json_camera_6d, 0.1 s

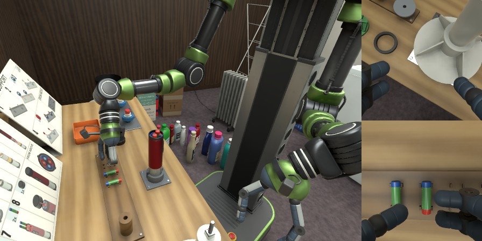R -248 142 693, -21 90 38, -52 -43 74, 25, tips 0 -22 129, 12 20 131, -12 20 131. L 168 226 430, -40 91 8, -78 -38 50, 69, tips 0 44 146, 12 -43 147, -12 -43 147. Base. Camera 573, 8 -85 -52
{"right": {"position": [-0.248, 0.142, 0.693], "rotation": [-0.828, 0.043, -0.560, -0.521, -0.432, 0.736], "gripper": 0.025, "thumb": [0.000, -0.022, 0.129], "index": [0.012, 0.020, 0.131], "middle": [-0.012, 0.020, 0.131]}, "left": {"position": [0.168, 0.226, 0.430], "rotation": [-0.484, -0.134, -0.865, -0.780, -0.382, 0.496], "gripper": 0.069, "thumb": [0.000, 0.044, 0.146], "index": [0.012, -0.043, 0.147], "middle": [-0.012, -0.043, 0.147]}, "base": [0.000, 0.000, 0.000]}

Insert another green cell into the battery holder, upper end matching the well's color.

{"right": {"position": [-0.255, 0.168, 0.709], "rotation": [-0.895, 0.153, -0.418, -0.435, -0.499, 0.750], "gripper": 0.025, "thumb": [0.000, -0.022, 0.129], "index": [0.012, 0.020, 0.131], "middle": [-0.012, 0.020, 0.131]}, "left": {"position": [0.168, 0.226, 0.430], "rotation": [-0.484, -0.134, -0.865, -0.780, -0.383, 0.496], "gripper": 0.070, "thumb": [0.000, 0.044, 0.146], "index": [0.012, -0.043, 0.147], "middle": [-0.012, -0.043, 0.147]}, "base": [0.000, 0.000, 0.000]}
